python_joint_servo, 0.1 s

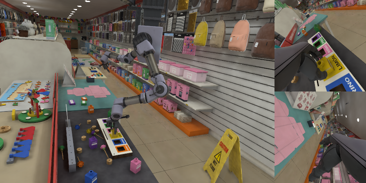R joints 40 38 49 158 69 -154, 542 -698 329, -35 -46 -82, 62 -77 16, 96, tips 15 -12 123, 26 105 124, 5 106 125, -16 106 122, -40 102 103. L joints -36 22 106 57 -52 -73, 184 281 73, -1 0 -100, -50 86 0, 43, tips 15 -16 124, 23 -75 125, 5 -75 125, -12 -43 56, -28 -40 51. Torso joints 696. Base. Camera -100 1462 745, 11 -95 -28, -99 -14 8
right.servo_j([0.690, 0.658, 0.863, 2.749, 1.197, -2.681])
right.gripper.move(0.096)
right.move_thumb(0.015, -0.012, 0.123)
right.move_index(0.026, 0.105, 0.124)
right.move_middle(0.005, 0.106, 0.125)
right.move_ring(-0.016, 0.106, 0.122)
right.move_little(-0.040, 0.102, 0.103)
left.servo_j([-0.627, 0.377, 1.848, 0.989, -0.911, -1.269])
left.gripper.move(0.043)
left.move_thumb(0.015, -0.016, 0.124)
left.move_index(0.023, -0.075, 0.125)
left.move_middle(0.005, -0.075, 0.125)
left.move_ring(-0.012, -0.043, 0.056)
left.move_little(-0.028, -0.040, 0.051)
torso.move(0.696)
base.move(0.000, 0.000, 0.000)

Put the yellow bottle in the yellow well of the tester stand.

right.servo_j([0.689, 0.658, 0.864, 2.749, 1.198, -2.680])
left.servo_j([-0.680, 0.471, 1.925, 1.009, -0.840, -1.136])
left.gripper.move(0.053)
left.move_thumb(0.015, -0.010, 0.124)
left.move_index(0.024, -0.081, 0.125)
left.move_middle(0.005, -0.082, 0.125)
left.move_ring(-0.012, -0.042, 0.059)
left.move_little(-0.028, -0.040, 0.053)
